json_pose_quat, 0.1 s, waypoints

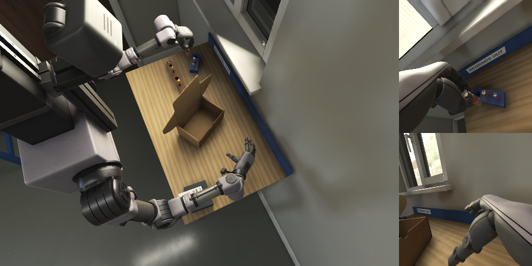R 532 -129 919, 12 79 -60, 93 13 35, 96, tips 15 -12 123, 26 105 124, 5 106 125, -16 106 122, -40 102 103. L 535 494 961, -1 0 -100, -99 -14 1, 11, tips 15 -33 124, 22 -60 125, 5 -59 125, -12 -43 56, -28 -40 51. Base. Camera 257 -384 2026, 12 34 -93, 91 -41 -3
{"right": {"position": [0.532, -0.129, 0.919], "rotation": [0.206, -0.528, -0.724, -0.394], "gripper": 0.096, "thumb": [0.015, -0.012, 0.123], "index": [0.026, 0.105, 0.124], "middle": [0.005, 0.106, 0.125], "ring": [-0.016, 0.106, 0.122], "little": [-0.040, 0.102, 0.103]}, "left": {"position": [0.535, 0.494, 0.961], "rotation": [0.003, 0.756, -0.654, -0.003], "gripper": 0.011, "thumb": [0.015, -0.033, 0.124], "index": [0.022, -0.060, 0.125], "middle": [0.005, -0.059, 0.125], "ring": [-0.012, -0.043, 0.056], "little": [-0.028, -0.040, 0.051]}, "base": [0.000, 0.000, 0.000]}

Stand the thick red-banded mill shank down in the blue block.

{"right": {"position": [0.532, -0.129, 0.918], "rotation": [0.206, -0.527, -0.724, -0.394]}, "left": {"position": [0.574, 0.510, 0.941], "rotation": [-0.002, 0.719, -0.695, -0.003], "gripper": 0.000, "thumb": [0.017, -0.050, 0.117], "index": [0.021, -0.049, 0.121], "middle": [0.005, -0.050, 0.121], "little": [-0.027, -0.040, 0.051]}}
